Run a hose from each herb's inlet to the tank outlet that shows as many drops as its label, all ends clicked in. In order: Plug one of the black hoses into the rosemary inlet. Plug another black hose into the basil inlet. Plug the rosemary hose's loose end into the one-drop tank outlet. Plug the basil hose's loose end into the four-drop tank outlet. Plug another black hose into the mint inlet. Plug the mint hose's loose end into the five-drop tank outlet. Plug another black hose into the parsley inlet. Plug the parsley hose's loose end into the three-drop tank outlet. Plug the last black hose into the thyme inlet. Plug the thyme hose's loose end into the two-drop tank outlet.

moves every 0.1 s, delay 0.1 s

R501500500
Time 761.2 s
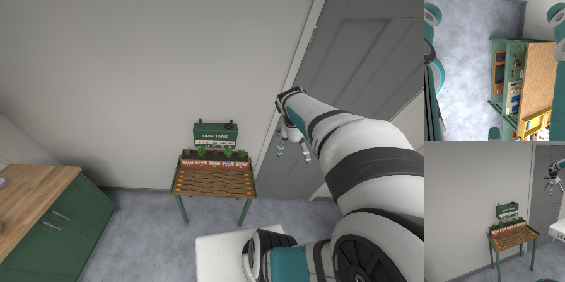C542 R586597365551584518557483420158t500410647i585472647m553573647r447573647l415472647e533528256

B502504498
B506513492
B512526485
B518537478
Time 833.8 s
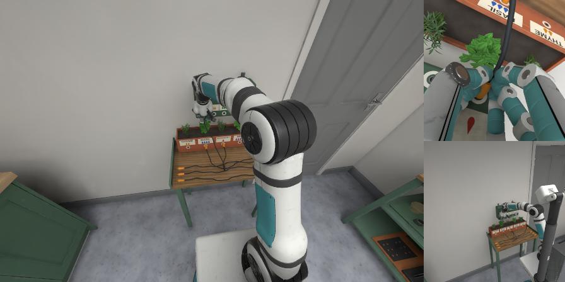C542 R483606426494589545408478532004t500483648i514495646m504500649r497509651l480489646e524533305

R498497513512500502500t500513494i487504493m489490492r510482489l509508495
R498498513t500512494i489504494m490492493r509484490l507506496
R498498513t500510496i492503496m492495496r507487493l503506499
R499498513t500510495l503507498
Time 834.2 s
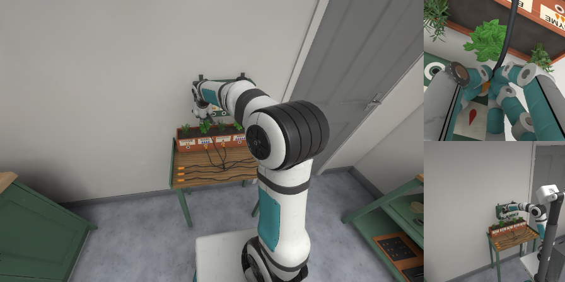C542 R483606428494585552408474531004t500482648i514494647m504499648r497507651l482488645e525533304

hold
hold
hold
R500500511l502502499
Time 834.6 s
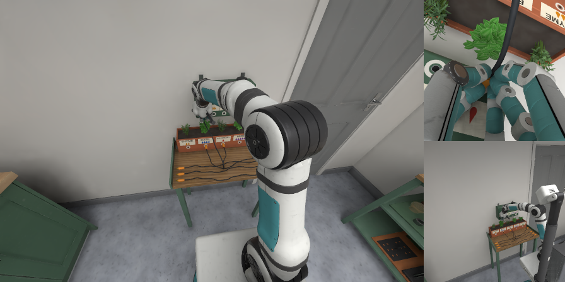C542 R483605429494585552408474531005t500481649i515494647m504498648r496506651l483493644e525533304

hold
hold
R500500505
R500500499
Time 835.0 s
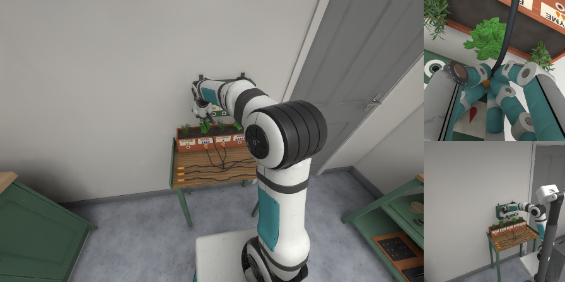C542 R483605428494585553408474531004t500481649i515494647m504498648r496506651l482494644e525532303

R501500498
R501499498r508489493
R501499498t500506496i496502497m498503500r503495496l499500500
R501498498t500497498i505500499m507515502r493510500l494498502
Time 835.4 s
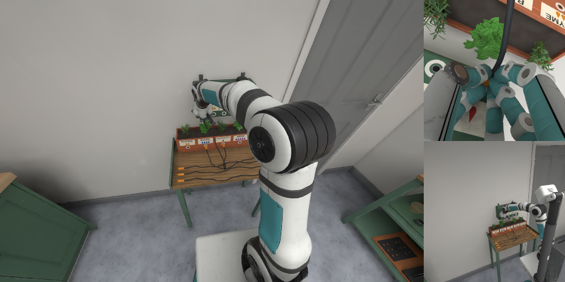C542 R483605426493584554408474530005t500481648i515494647m503499648r495507651l483495644e525532300

R501496496t500491498i511498500m512522499r489515497l491497503
R501493492t500491498i512497500m514524500r488517498l491497502
R503487487t500492499m511517499r492511496
R504482484501500501500t500504500i498501500m498499500r503495498l501500500
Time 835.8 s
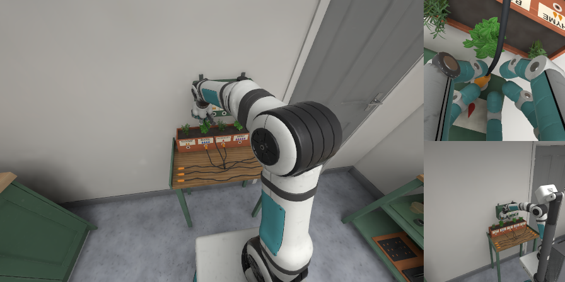C542 R483602423493584554408473530036t500472646i525492646m514519647r485521648l474492646e527530297

R506484479504502503500t500505501i496501501m497496500r505493499l504501501
R509488474507505506500t500505500i496501500r504495499l504501500
R515488468509507509500t500505500i495501500m497496499r503496499l504501500
R523486464508508510500t500506500i495502500m497495500r504495500l505502500
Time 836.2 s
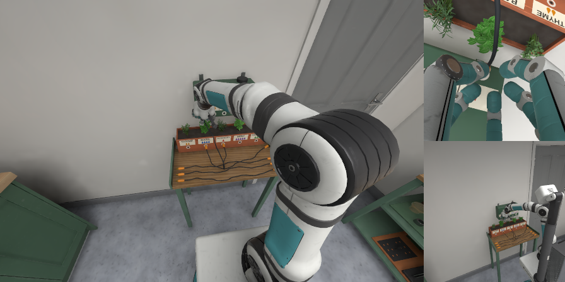C542 R487596412490577563413462532024t500478647i521493647m511515647r489515646l478493646e533527282

R533486467503509508500t500505500i495502500m497495500r503496500
R540488473497509507500t500505500i495502500m497496500r503496500l505502500
R545491481492510505500t500505500i494502500m496495500r504495500l505502500
R548492487489510504500t500505500i495502500m496495500l505502500
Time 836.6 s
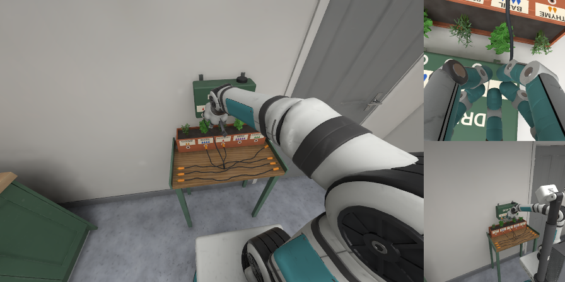C542 R503591400490577563423454545012t500484647i516495647m508510647r492510647l483495647e539527265

R550494493490510505500t500505500i494502500m496495500r504495500l505502500
R552496496493510506500t500505499i494502499m495493501r505494501l506502499
R552497499495511506500t500505500i493502499r505494501l506502500
R551498501497511506500t500505500i492503501l506502500
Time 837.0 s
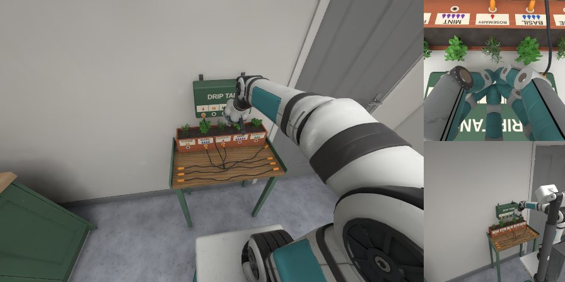C542 R525589398492583555436453561005t500489647i512496648m506508651r493508651l487496647e538527262

R551500503498511506500t500506500i491503501l507502499
R551500505499511506500l509503500
R551502506500510506500t500506497i488504495m492490495r507491495l509503496
R551504506501510506500t500507496i487504495r507491495l509503495
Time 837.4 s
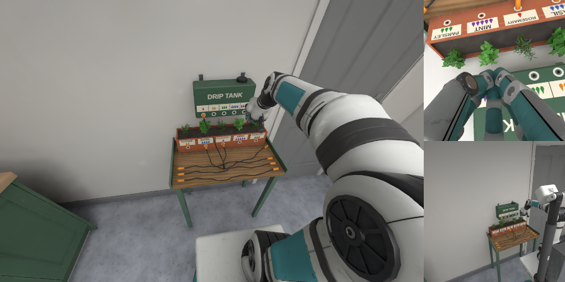C542 R547590400492583555451449571003t500490649i510497652m506508652r494507651l489496651e536527266

R551506507501511506500i489504495r506491495
R550509507500511506500t500507496i488504495r507491495l509503494
R548513509500511506500r507491495l509504494
R546517510501511506500i489505494m494491495r506491495
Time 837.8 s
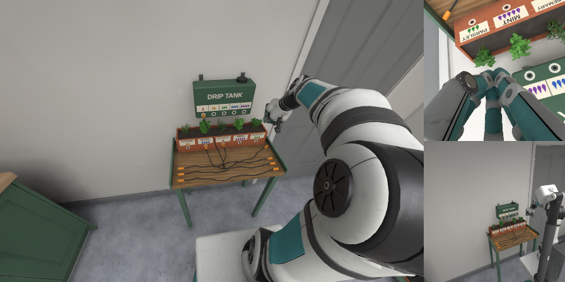C542 R569594403493582557469444577002t500491648i509496652m505507651r494506651l489496649e537526274

R542523511501510506500
R537528512501510506500i490505495m493491495l508504495
R529536514500511506500t500506496
R520542514499511506500m493491495r505492496
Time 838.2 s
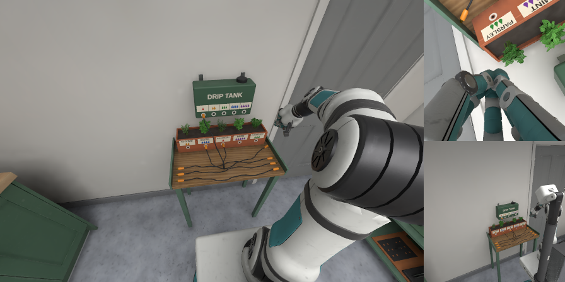C542 R586607409494581558487442580001t500490648i509496651m505507651r494505651l488495649e544528286

R509545514499510507500i491505496m493491495l508505495
R500546514500510507500t500506496i492505496m492491495
R494547513500511507500r505493496l507505495
R491546513500511507500i493505495r504493495
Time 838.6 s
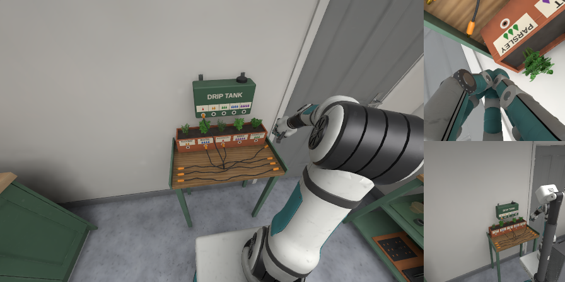C542 R587628415494581558507442581002t500490648i509497651m504507651r493505651l488495649e549531298

R490546513499510507500t500505496i493505495m492491494r504493495
R491546514499510507500l507505495
R491545516499510507500i494505495m492490494r504493496l506505495
R491544516499510507500r505493496
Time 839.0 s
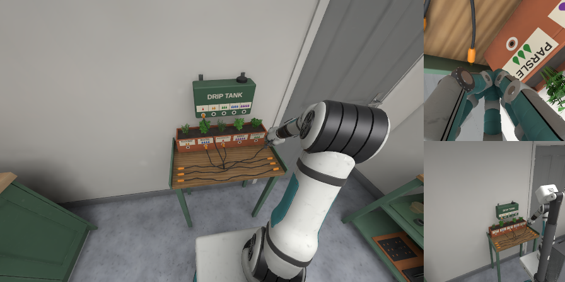C542 R583649422494582557526446580002t500490646i509497651m504508651r493505650l488495648e554537311

R493541516499509507500
R494535516498508507500i494504496r506493496l506505496
R496525513497507505500t500504498m493490494l505505496
R498517510497504503500
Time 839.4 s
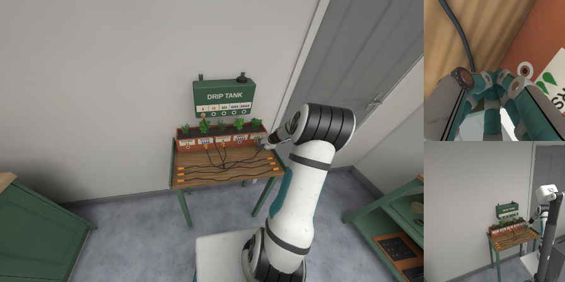C542 R580665429493583555541452577002t500491646i510498650m504508651r493505651l488495647e557545323

R499514506498502502500
R499514503i494504496m494490495l505505497
R499509500
Rl504505497
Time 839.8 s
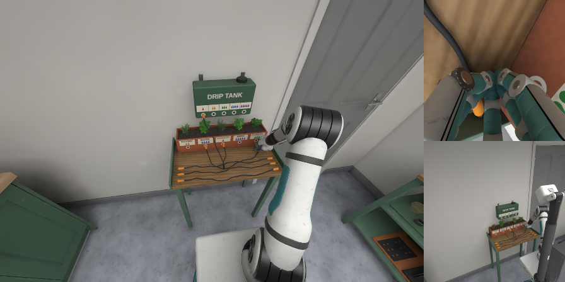C542 R580671431493584554543454578002t500491646i510498650m504508651r493505651l487495647e558549327

Rt500505497i490504495m492487492r508490493l507505495
Rt500509495i484506492m489483489r512486490l513506492
Rt500511495i482507491m488481489r513484489l515507492
R500500500i482507491r513485490l516507492
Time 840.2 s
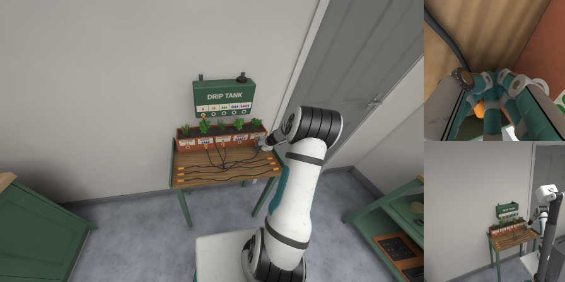C542 R580671431493584554543454578000t500492646i509498650m504507651r494504650l488495646e558549327

R500502500i481506490
R500504497t500510495i481506490r513485489l516507491
R501502491r513485489l516507491
R501501486i480506490r513485489
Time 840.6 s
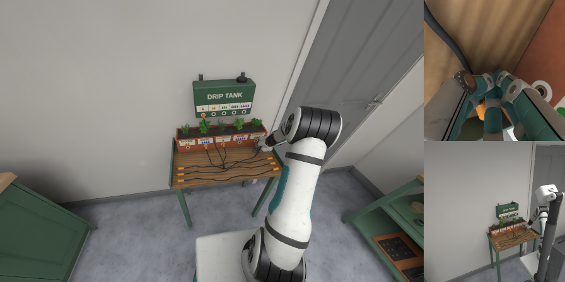C542 R580672430493584554543454578000t500493646i509498651m504508651r494505651l489496647e558549327

R501501484t500510495l516506491
R501501484
R501501484r513484489
R501501484i479505489m487480488l517506491
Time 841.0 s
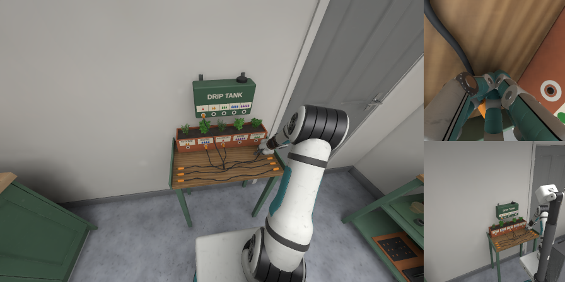C542 R581672424493584554543454577000t500494647i509499651m505509652r495505651l490497648e558546324

R501501484
R502500484i479505489
R501501483l517505490
R501501485t500510494
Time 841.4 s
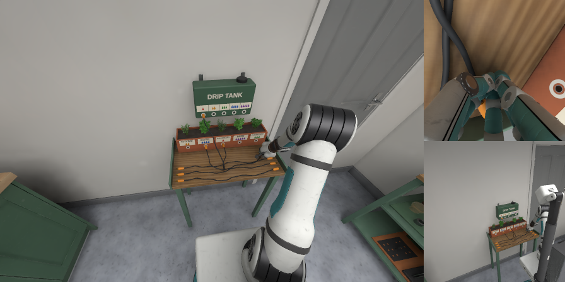C542 R581672417493584554543454577000t500494647i508499651m504509652r494506651l490497648e558544321

R500501491
hold
hold
R500495499
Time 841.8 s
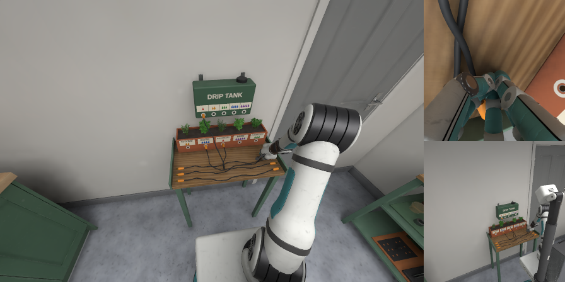C542 R581672416493584554543454577000t500494647i508499651m504509652r494506651l490497648e558543320

R500490499l516505490
R501488500497497499500t500502497i488502494m493488493r508491494l509503494
R502488501493494497500t500489499i505497497m504503496r498506497l495499497
R504489502490491496500t500480500i519493498m513515498r489518498l485496498
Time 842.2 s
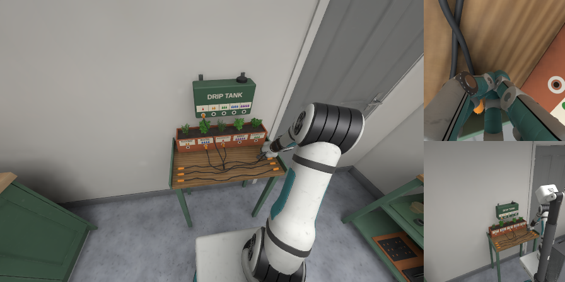C542 R581668416492587549539457582002t500490647i509497651m505509651r494505651l488495648e557542318

R506489502489490495500t500482500i518494495m511514495r489518496l485496499
R508490502488490494500m509512497l488497500
R509491502488490494500t500495500r495507499
R510493502488490495500
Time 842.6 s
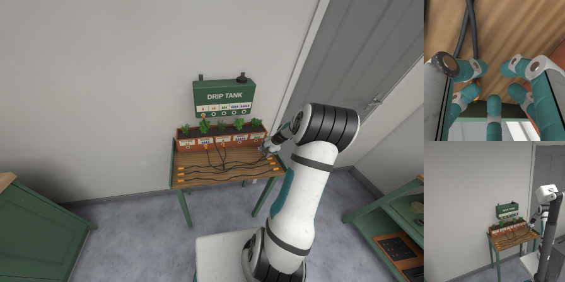C542 R585664416493595532522470593038t500473647i525492646m515522647r484522647l475491646e557544321

R511494503488490495500
R511495503488491495500
R511496503488491495500
R509497502491492496500
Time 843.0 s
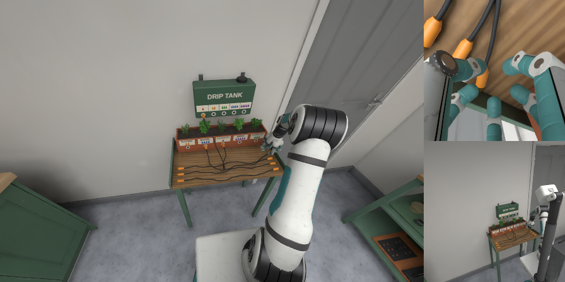C542 R590662417497599513506488599040t500472647i527491647m516523647r484522647l474491646e559549327

R506498501494494497500
R503498500497497498500
hold
hold
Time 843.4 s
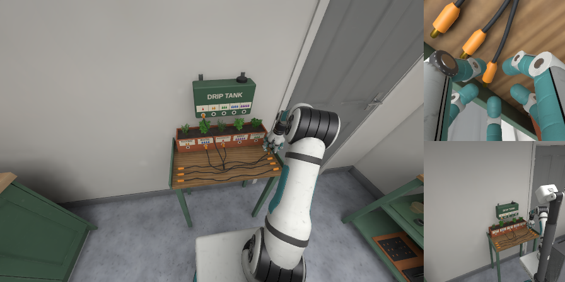C542 R592662418499600507501493600040t500472647i527491647m516523647r484522647l474491646e559551329

hold
R495510500500502500500
R492521500500503500500
R494522500
R498516499500501500500
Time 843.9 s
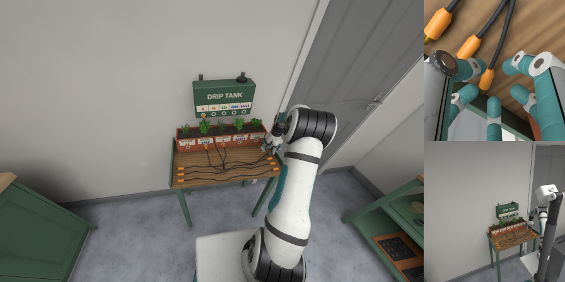C542 R590668418500600506503494600040t500472647i527491647m516523647r484522647l474491646e559554332

R500511499
R500508499t500502500i499500500m499499500r501498500l501501500
R500504499t500505500i495501500m497496500r503496500l504502500
R500502499t500505500
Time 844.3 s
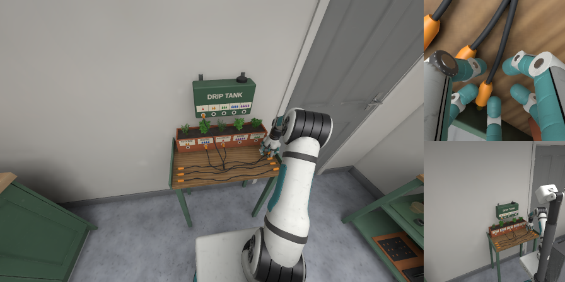C542 R589673418500600506504494600038t500473647i527491647m516522647r484522647l474492646e559555333

R500502499t500505500i495502500m497496500r504495500l499500500
R500503499t500505500i495502500m497496500r504495499
Rt500504500i495502500m497496500r503494499
R499504499t500504500i495502500m497496500r503494499
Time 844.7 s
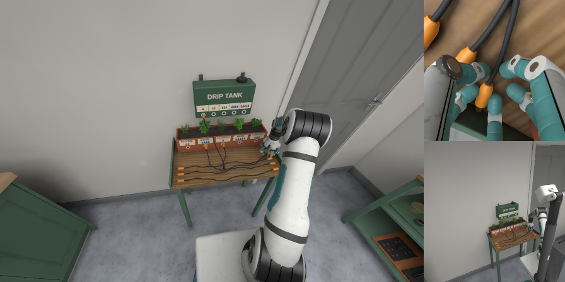C542 R590673418500600506504494600027t500480646i521493647m513518647r488518647l474491647e560556334

Rt500504501i495502500m497495500r503495500
Ri495502500m497495500r503495500
R500504500t500504500i495502500m497495500r503494499
Rt500506500i493502499m497495500r503493499
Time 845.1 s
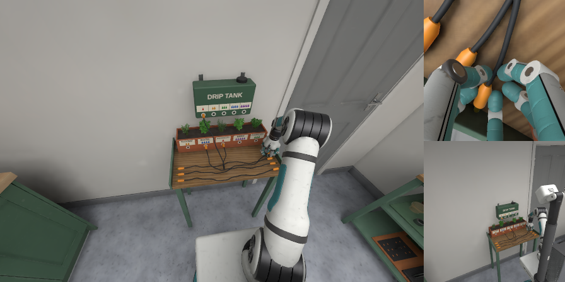C542 R589673418500600506504494600018t500483647i517495648m509513647r491515648l473491647e560556334

Ri493502499m496495500r504493499
Rt500506499i497501499m496495499r503493499
Rt500502499m496494500r504491498
Rm495494501r505490500
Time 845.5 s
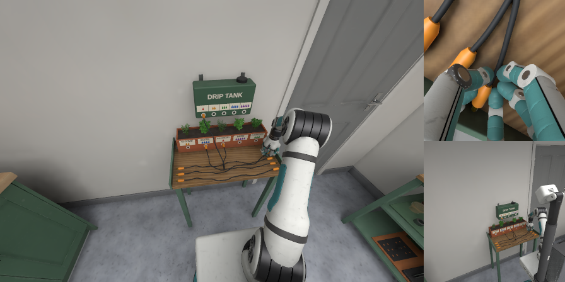C542 R589673418500600506504494600010t500486648i516496648m506508647r493513649l473491647e560556334

Rm495494501r505489499
Rm494494499r506490498
R500504497r505491496
R500500497t500507497i491502496m493496496r505491495l505503498
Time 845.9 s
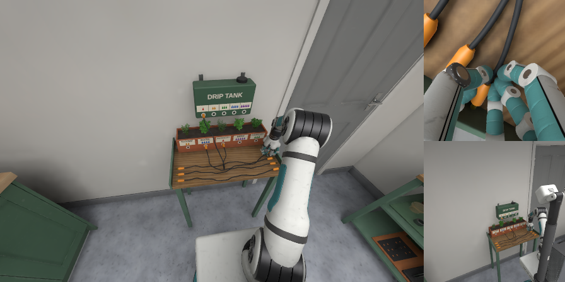C542 R590672419500600507504493600005t500483648i517495649m506502650r496508651l473490647e559555334

R500496498t500511495i486504493m490492493r508486492l510504496
R500491498m490493493r509486491
R500487498t500509496i489503495m493496496r507489494l506503498
R500488499t500508496i492502496m494497497r505490495l503502499
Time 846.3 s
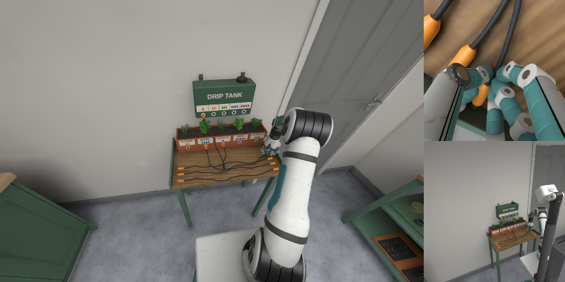C542 R589670418500600506504494600004t500484648i516496648m505501649r496508651l476491646e559554332

R500492499
hold
hold
hold
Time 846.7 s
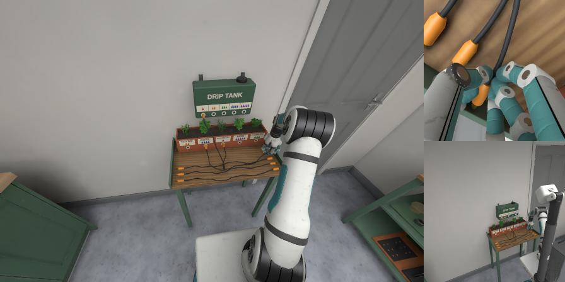C542 R589668418500600506504494600004t500483648i516496648m505501649r496508651l475490646e559553331

hold
R498489497500496500500
R496477494501492499500
R493465491501489498500
R490457489501485498500
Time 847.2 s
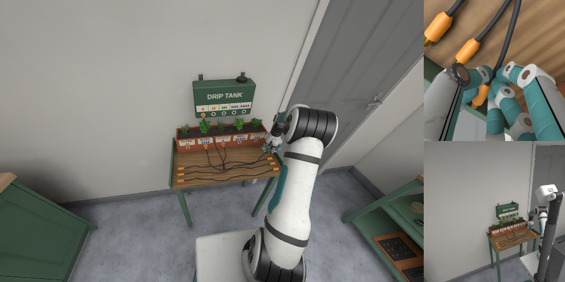C542 R588659416501600507493493599004t500483648i516496648m505501649r496508651l475490646e556548326

R486454488501483499500
R484454488501484499500
R482455488501484499500
R479457488501484499500
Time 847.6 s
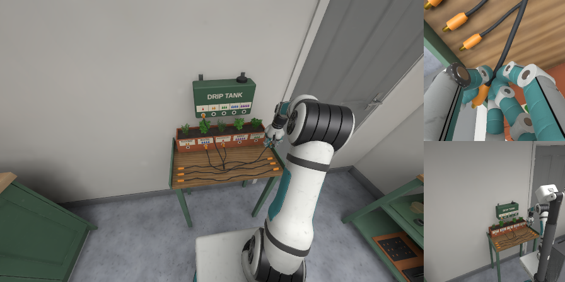C542 R582641411501600509471491595004t500483648i516496648m505501649r496508651l475490646e551539315

R475459489501484498500
R471462489501484498500
R468465489501483499500
R465468489501483499500
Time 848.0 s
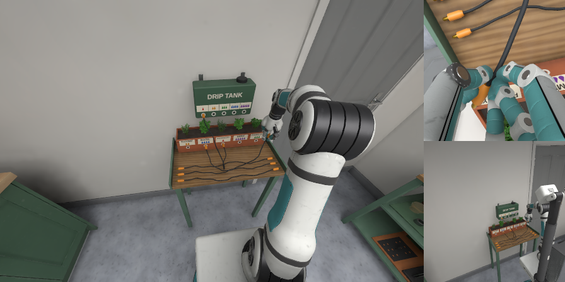C542 R570624407501599512448491585004t500483648i516496648m505501649r496508651l475490646e544532304

R462472490501484499500
R460475492501484499500
R458478497501484499500
R457480503501484499500
